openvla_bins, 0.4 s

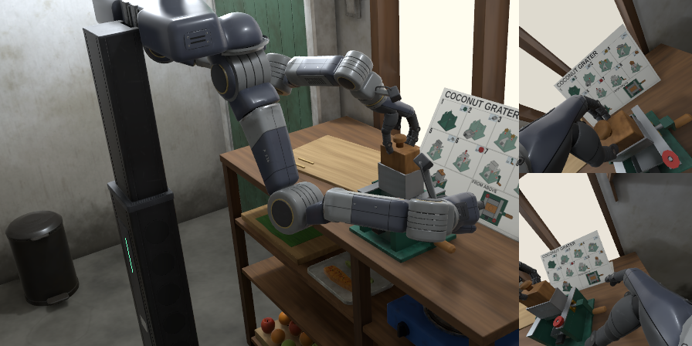R 370 70 1325, -11 11 99, 98 -16 13, 96, tips 15 -12 123, 24 106 124, 7 107 126, -10 40 66, -21 39 59. L 333 -67 1553, 11 90 42, -86 30 -42, 43, tips 15 -18 124, 24 -75 125, 7 -76 125, -10 -43 55, -22 -42 51. Base. Camera 870, -10 -90 -42

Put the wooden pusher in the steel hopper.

128 128 128 128 128 128 255 128 128 128 128 128 128 128 128 128 128 128 128 128 128 128 130 150 138 128 128 128 75 128 128 128 128 128 128 128 128 128 128 128 128 128 128 128 128 128 128
